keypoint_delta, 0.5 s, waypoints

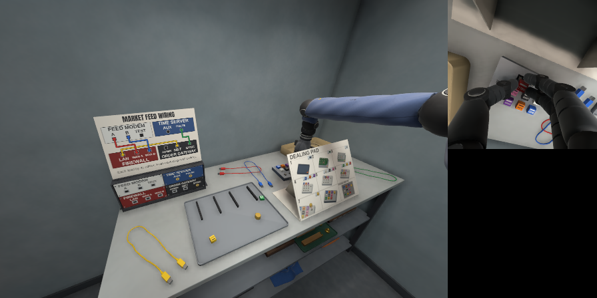R 445 514 759, -4 100 -1, -75 -4 -66, 11, tips 0 -20 176, 15 12 176, -15 17 178. Base. Camera 595, 0 46 89, 100 0 0

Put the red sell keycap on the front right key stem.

R504515500493499493510500508t500503498i500500500m500496499 B500500500
